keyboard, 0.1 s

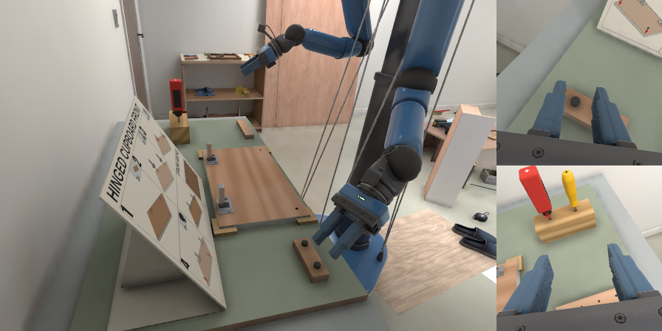R -4 214 1126, -82 57 -7, -8 1 100, 64. L 170 392 395, -68 58 -46, -56 0 83, 32. Base. Camera 483, 2 49 87, 100 -4 0

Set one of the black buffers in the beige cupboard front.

-
